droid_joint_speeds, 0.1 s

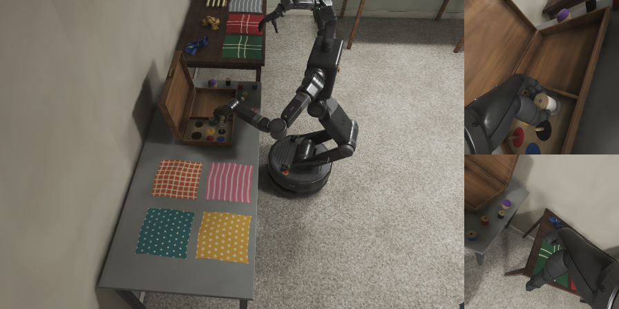R joints 129 75 -102 120 -92 75 -143, 421 -301 1123, 0 0 -100, 98 17 0, 96, tips 15 -12 123, 21 106 124, 4 106 125, -13 107 122, -28 104 102. L joints 41 63 -39 92 74 -56 -7, 514 372 873, 0 0 -100, -91 42 0, 28, tips 15 -24 124, 23 -68 125, 6 -66 125, -10 -43 56, -22 -42 51. Torso joints 294. Base. Camera -55 1702 2336, 22 -58 -78, -94 -34 -2

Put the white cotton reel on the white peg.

[0.00, 0.00, 0.00, 0.00, 0.00, 0.00, 0.00, 0.00, 0.000, 0.000, 0.000, 0.000, 0.000, 0.000, 0.000, 0.000, 0.000, 0.000, 0.000, 0.000, 0.000, 0.000, 0.000, -0.06, 0.00, -0.01, -0.03, 0.00, 0.07, -0.04, 0.86, 0.000, 0.000, 0.000, 0.000, 0.000, 0.000, 0.000, 0.000, 0.000, 0.000, 0.000, 0.000, 0.000, 0.000, 0.000, 0.000, 0.000, 0.000, 0.00]
